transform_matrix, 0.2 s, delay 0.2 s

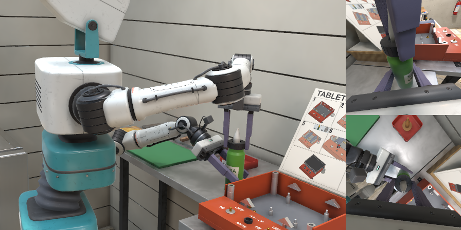R 528 -101 163, 1 0 -100, 78 -62 1, 56. L 538 -117 56, 42 -75 -51, -87 -49 1, 57. Base. Camera -167 -1221 572, 38 90 -24, 92 -38 4
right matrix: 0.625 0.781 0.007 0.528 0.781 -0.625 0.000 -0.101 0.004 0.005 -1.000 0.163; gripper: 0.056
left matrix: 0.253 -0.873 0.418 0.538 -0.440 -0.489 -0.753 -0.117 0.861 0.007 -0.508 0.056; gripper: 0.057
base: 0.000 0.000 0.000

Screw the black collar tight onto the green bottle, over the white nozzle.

right matrix: 0.999 -0.053 -0.004 0.526 -0.053 -0.999 0.003 -0.100 -0.004 -0.002 -1.000 0.162; gripper: 0.050
left matrix: 0.248 -0.872 0.422 0.538 -0.438 -0.490 -0.754 -0.117 0.864 0.002 -0.503 0.056; gripper: 0.051
